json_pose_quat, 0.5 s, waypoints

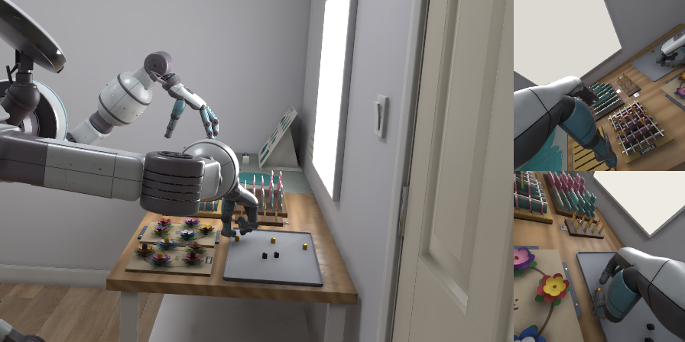R 690 244 17, 0 0 -100, 70 71 0, 8, tips 24 39 133, 26 80 135, 8 54 93. L 501 623 242, 0 0 -100, -100 0 0, 119, tips 21 14 152, 30 -130 154, 6 -130 154. Camera 742 -1548 538, -1 98 -18, 100 2 7
{"right": {"position": [0.690, 0.244, 0.017], "rotation": [0.001, 0.379, 0.925, -0.001], "gripper": 0.008, "thumb": [0.024, 0.039, 0.133], "index": [0.026, 0.080, 0.135], "middle": [0.008, 0.054, 0.093]}, "left": {"position": [0.501, 0.623, 0.242], "rotation": [0.000, 0.707, -0.707, 0.000], "gripper": 0.119, "thumb": [0.021, 0.014, 0.152], "index": [0.030, -0.130, 0.154], "middle": [0.006, -0.130, 0.154]}}

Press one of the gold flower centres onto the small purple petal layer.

{"right": {"position": [0.689, 0.244, 0.013], "gripper": 0.006, "index": [0.026, 0.075, 0.135], "middle": [0.008, 0.053, 0.092]}}
